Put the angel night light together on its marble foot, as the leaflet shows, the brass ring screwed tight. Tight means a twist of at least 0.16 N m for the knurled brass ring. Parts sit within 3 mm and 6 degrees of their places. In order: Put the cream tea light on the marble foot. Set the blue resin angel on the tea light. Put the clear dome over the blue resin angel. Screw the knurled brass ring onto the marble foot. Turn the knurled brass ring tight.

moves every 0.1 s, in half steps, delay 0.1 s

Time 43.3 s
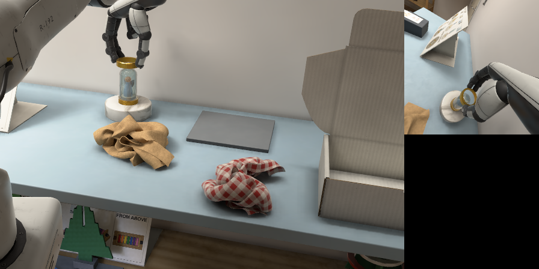C524 R460589566500600500419500558052t521530677i534603678m509603678r485561579l469559572e458523453

R499544498
R499552496
R499554496
R501550498
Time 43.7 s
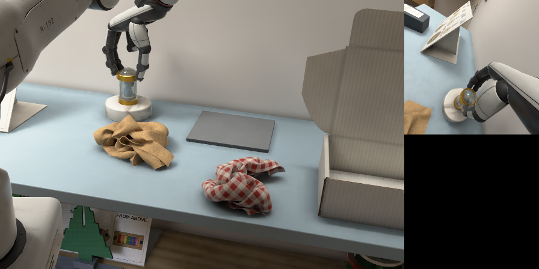C524 R460598566500600499419500558052t521529677i534603678m509603678r485561579l469559572e459525453

R501544498
R499536498
R499524498
R499516498
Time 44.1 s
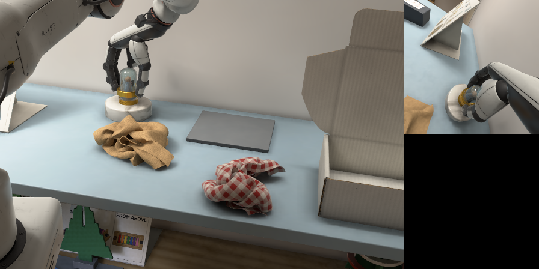C524 R460608566500600500419500558052t521530677i534603678m509603678r485561579l469559572e459528454

hold
hold
hold
hold
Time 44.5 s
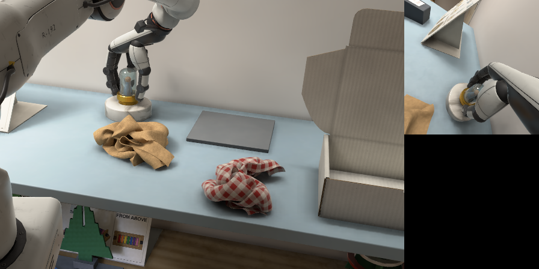C524 R460611566500600500419500558052t521529677i534603678m509603678r485561579l469559572e459529454

hold
R501498498500514500500t502513498i499493499m500494499
R501498498500530500500t502514498
R501498496501546498500
R501498496501558498500m500494498
